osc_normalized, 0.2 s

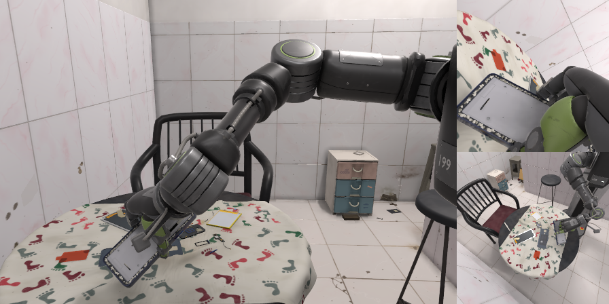R 573 -73 95, 7 -34 -94, 76 -59 27, 49, tips 16 8 114, 17 96 110, 7 50 61, -12 46 56, -25 45 51. Camera 399 429 383, 6 -96 -26, -100 -6 -1

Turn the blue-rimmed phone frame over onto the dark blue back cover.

[0.066, -0.113, -0.047, 0.184, -0.103, -0.152, 0.17, 0.007, 0.000, 0.000, 0.000, 0.000, 0.000, 0.000, 0.000, 0.000, 0.000, 0.006, -0.004, -0.008, 0.006, 0.000]
